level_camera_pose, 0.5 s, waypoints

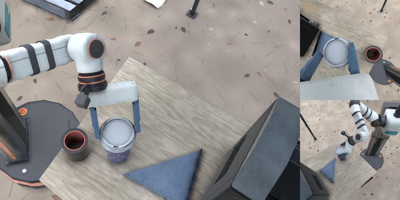R -65 738 300, 14 71 -69, -98 0 -20, 88. Camera 913, 7 88 47, 100 -8 0
R484685325514571431402500480088

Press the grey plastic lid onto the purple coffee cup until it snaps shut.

R483688325511573433402495479085
